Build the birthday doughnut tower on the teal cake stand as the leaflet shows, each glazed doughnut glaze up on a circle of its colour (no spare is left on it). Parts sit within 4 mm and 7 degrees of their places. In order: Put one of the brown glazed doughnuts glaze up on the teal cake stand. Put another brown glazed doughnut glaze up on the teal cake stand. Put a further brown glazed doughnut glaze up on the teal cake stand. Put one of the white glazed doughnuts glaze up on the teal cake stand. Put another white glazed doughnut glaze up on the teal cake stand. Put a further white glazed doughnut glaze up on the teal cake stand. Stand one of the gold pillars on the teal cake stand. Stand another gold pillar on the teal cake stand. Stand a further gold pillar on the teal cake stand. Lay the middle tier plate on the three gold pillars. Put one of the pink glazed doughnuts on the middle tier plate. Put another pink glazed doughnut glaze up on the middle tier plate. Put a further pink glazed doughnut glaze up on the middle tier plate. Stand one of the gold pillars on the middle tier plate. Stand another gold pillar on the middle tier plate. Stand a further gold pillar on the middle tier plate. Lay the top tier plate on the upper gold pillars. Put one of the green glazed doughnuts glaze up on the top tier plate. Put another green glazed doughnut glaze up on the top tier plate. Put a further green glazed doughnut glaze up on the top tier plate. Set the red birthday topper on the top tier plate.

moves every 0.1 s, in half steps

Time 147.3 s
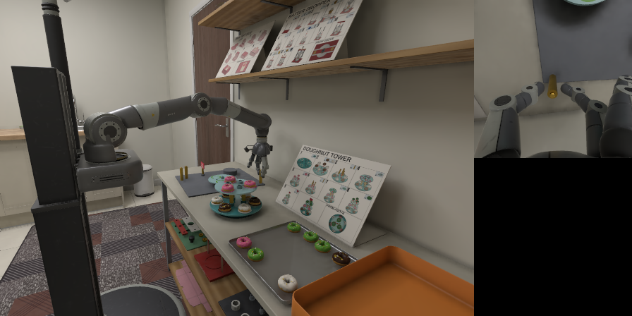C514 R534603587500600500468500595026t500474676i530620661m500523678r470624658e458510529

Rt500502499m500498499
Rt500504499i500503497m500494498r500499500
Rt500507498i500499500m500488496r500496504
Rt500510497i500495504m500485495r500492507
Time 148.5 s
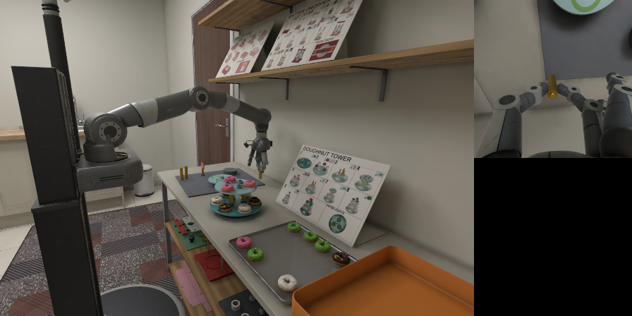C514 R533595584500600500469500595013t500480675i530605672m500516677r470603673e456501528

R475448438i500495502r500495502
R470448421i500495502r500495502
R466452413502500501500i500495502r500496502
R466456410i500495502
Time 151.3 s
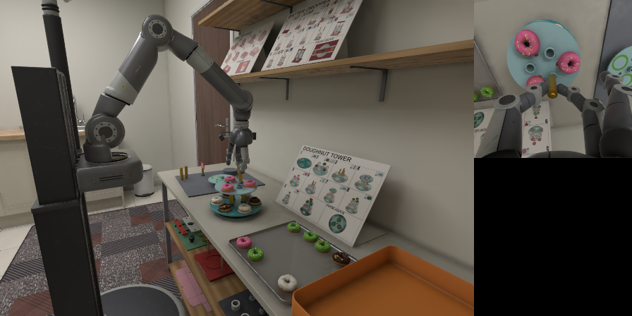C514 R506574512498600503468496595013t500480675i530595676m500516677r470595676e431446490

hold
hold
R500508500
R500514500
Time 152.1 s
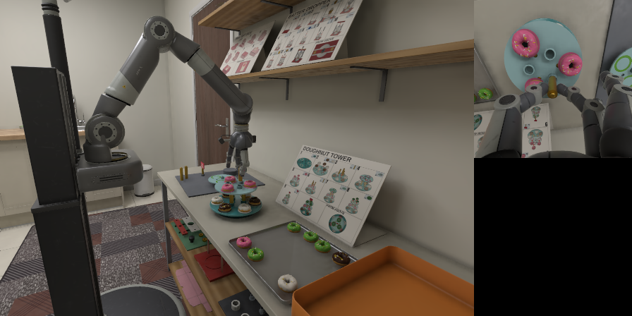C514 R506578512498600504468496595013t500480675i530595676m500516677r470595676e433447490

hold
Rt500506498m500490497
Rt500502499m500497499
Rt500499500m500501500
Rt500498500m500502500
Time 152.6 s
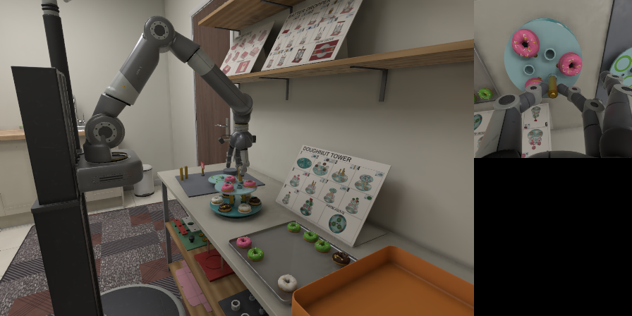C514 R506577512498600504468496595015t500479675i530595676m500517678r470595676e433447490

Rt500497500m500503500
Rt500495500m500504500
Rt500491500i500514493m500509500r500514492
Rt500493500i500517491r500517491
Ri500517490m500506500r500517490
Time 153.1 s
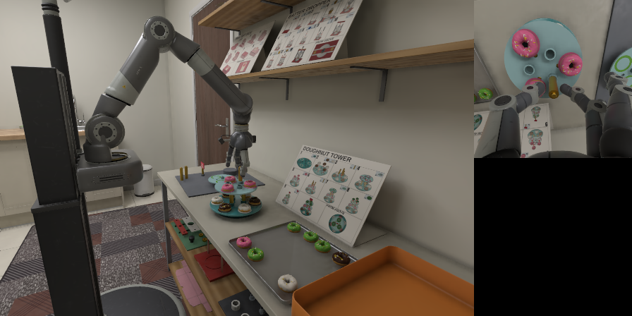C514 R506578512498600504468496595030t500472675i530606671m500525678r470605671e433447490

Ri500516489m500503500r500516489
R500500500i500513490r500513490
R500486500i500509492r500510492
R499468502
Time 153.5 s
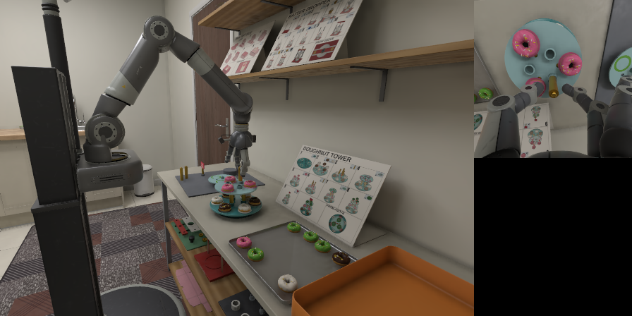C514 R506577512498600504468496595035t500470675i530621660m500528678r470621660e432447490

R494452505
R486448515i500503497r500501499
R465458536i500506495r500501499
R440472558500498500500
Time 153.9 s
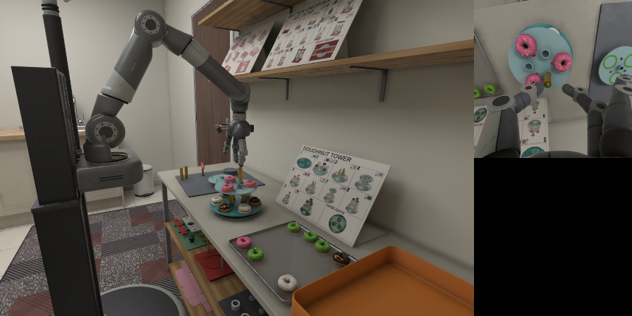C514 R502566516499600504468496595035t500470675i530619662m500528678r470624657e424443488

R425488571i500504497
R421500576497498500500i500503497
R421508576497496500500
R421512576
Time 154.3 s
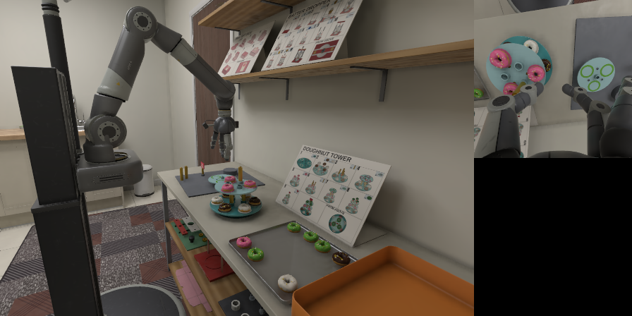C514 R487564530499600503467497594035t500470675i530623658m500528678r470625657e415440490

R419516576500498500500
R421518576500496500500
R421520576
R423522574500496500500
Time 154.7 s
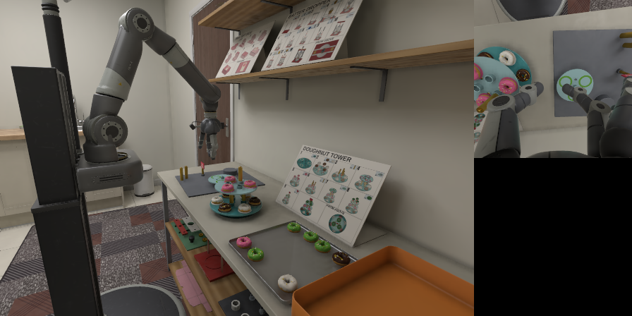C514 R467568549500600502464498593035t500470675i530625657m500528678r470625657e411439494

R423524574
R423526574500496500500e482508537
R423528574
R423528574500498500500
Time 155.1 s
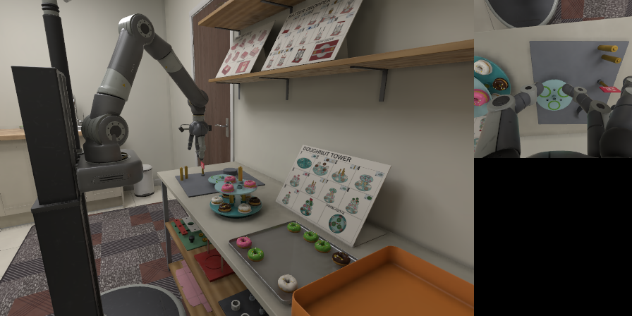C514 R450573566500600501462499593035t500470675i530625657m500528678r470625657e408442502

R424530573500496500500
R424532573
R424534573502496501500
R425538571
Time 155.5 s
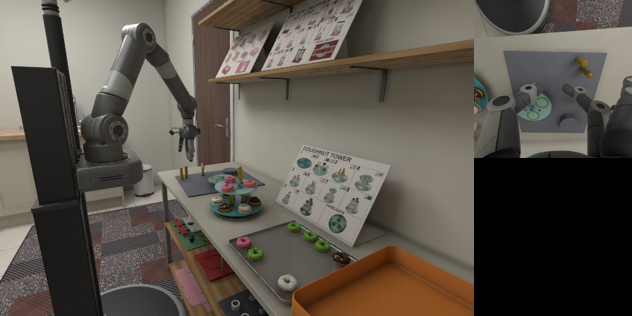C514 R435579580500600500460500592035t500470675i530625657m500528678r470625657e405446513

R430540567500498500500
R436540560
R455534541
R476528524503498500500
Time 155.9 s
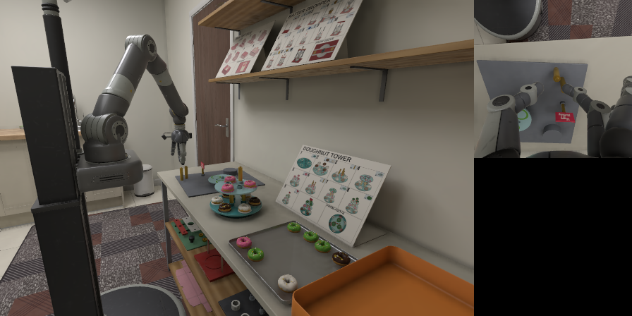C514 R420588595500600499459501591035t500470675i530625657m500528678r470625657e402453525

R491516508
hold
hold
hold
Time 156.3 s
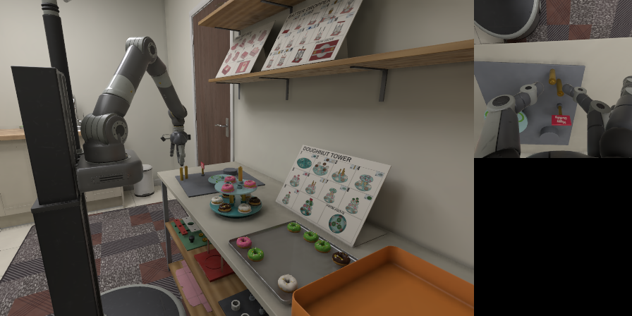C514 R419589596500600500459500591035t500470675i530625657m500528678r470625657e402454526

R503518500
R503534500
R501546498499500502500e500518520
R500550500e500520523
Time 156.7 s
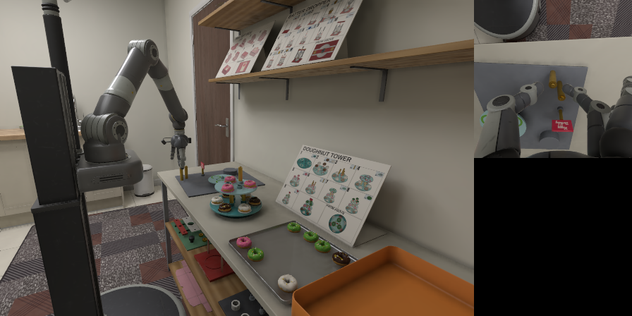C514 R419594596500600500459500591035t500470675i530625657m500528678r470625657e403457529

R500546500
R502534501
R500520500
hold
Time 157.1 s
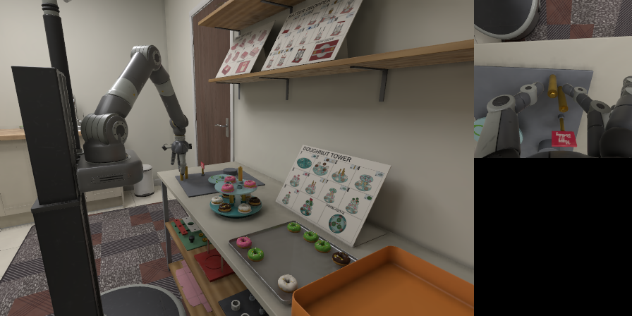C514 R419603596499600500458500591035t500470675i530625657m500528678r470625657e404461533

hold
hold
Rt500507500m500492500
Rt500511500m500489500
Rt500511500m500489500
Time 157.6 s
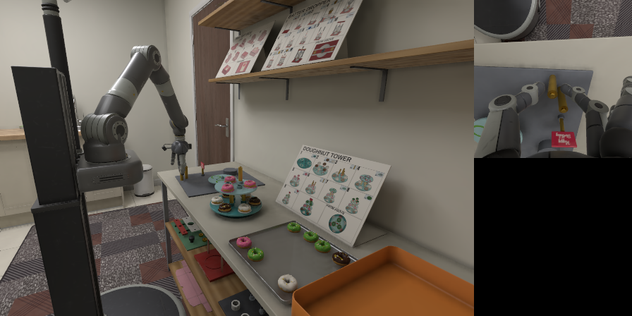C514 R419603596499600500458500591025t500474675i530625657m500523678r470625657e404460533

Rt500504500m500498500
Rt500503499i500498502m500495498r500498502
Rt500505498i500493506m500490496r500493506
Rt500508497m500485495
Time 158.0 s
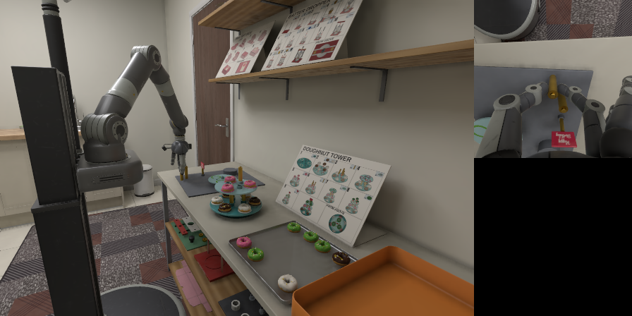C514 R419603596499600500458500591015t500479675i530624658m500518677r470624658e404460533

Ri500492506r500492506
Rt500508497i500492506m500488496r500492506
Rt500509497i500492506r500492506
R500492500i500492505r500492505
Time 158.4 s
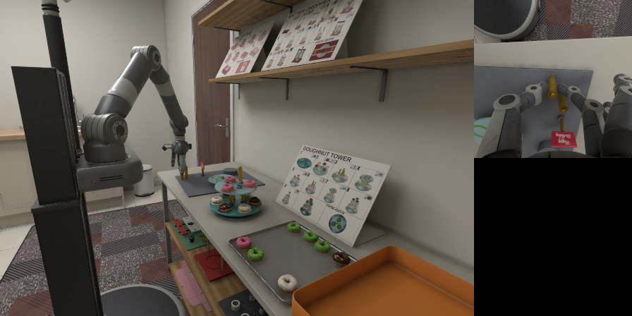C514 R419603596499600500459500591013t500480675i530614665m500516677r470614666e404460533

R500478500i500492505r500492505
R505466494i500492505r500492505
R511462486i500492505r500492505
R523460470i500492505r500492504
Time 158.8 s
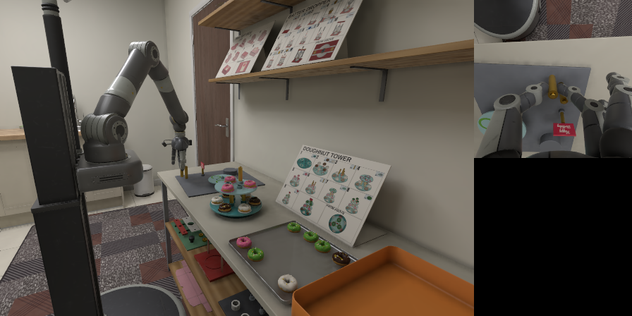C514 R420596595500600500459500591013t500480675i530603672m500516677r470603673e403456529

R541458451
R556460434500500500500
R562462426i500499500m500487495r500496501
R561466424
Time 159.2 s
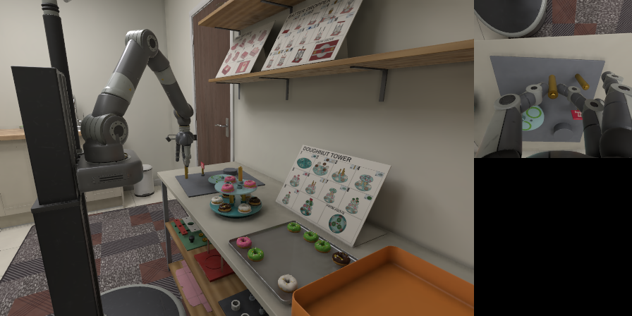C514 R431587581500600501458499591013t500480675i530598676m500516677r470597675e406448516

R563468422500500500500
R565470422i500498500
R565470422499500502500
R564472423i500497501
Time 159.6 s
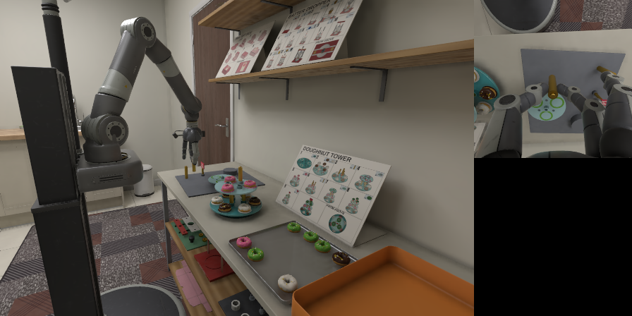C514 R445579564499600502458498591013t500480675i530596676m500516677r470594676e409442503

R564474423500500500500
R564476420
R564476420500502500500
R567476420
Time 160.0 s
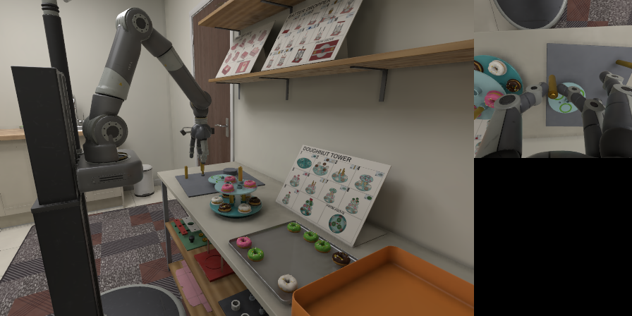C514 R457574549499600502458497591013t500480675i530594676m500516677r470594676e409439492

R565476422499500502500
R565478422
R567482420500500500500
R567482420
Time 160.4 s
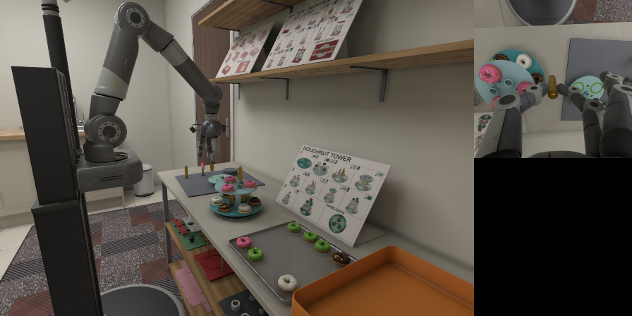C514 R472568531498600503458497591013t500480675i530594676m500516677r470594676e411437485

R567484420
R564488423500500500500
R560494425e518504493
R548502441
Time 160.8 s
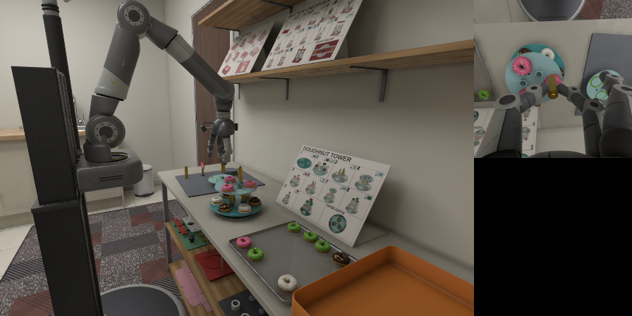C514 R486565513498600504458496591013t500480675i530594676m500516677r470594676e415438482

R531514463
R517524481
R506532492
R500526500
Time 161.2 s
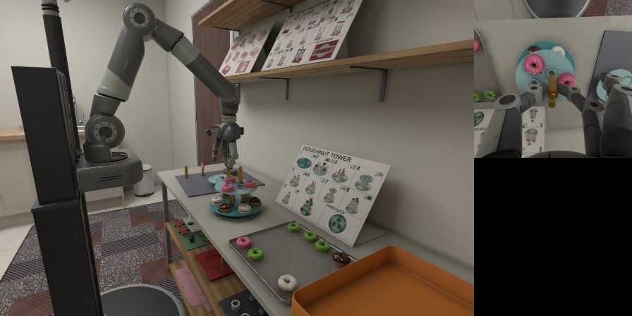C514 R493569506498600503458496591013t500480675i530594676m500516677r470594676e420440483

R499514502
hold
hold
hold
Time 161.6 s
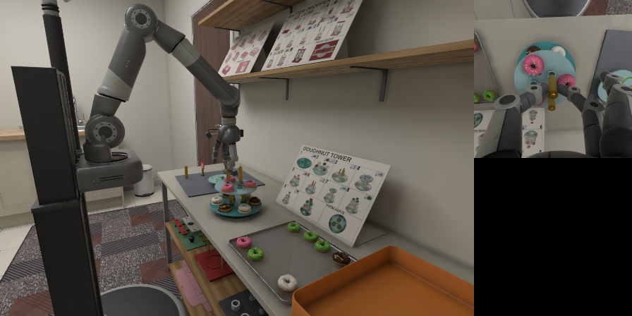C514 R492570506498600503458496591013t500480675i530594676m500516677r470594676e420440483

R500508497
R500514497
R500518497
R498516499
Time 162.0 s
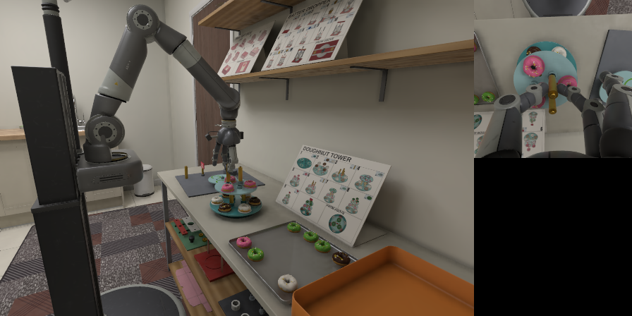C514 R492573505498600503458496591013t500480675i530594676m500516677r470594676e421441484

R500514500
R500514500
hold
hold
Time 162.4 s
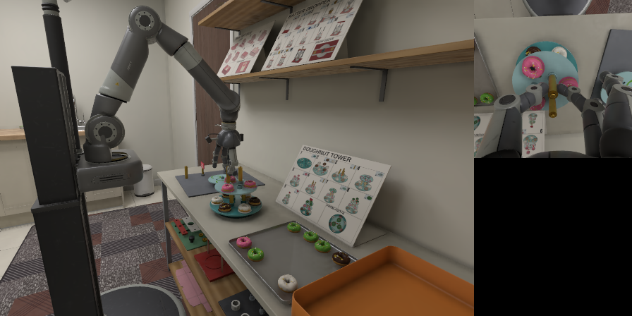C514 R492575505498600503458496591013t500480675i530594676m500516677r470594676e423441484

hold
R499508502
R500514500
R500516500
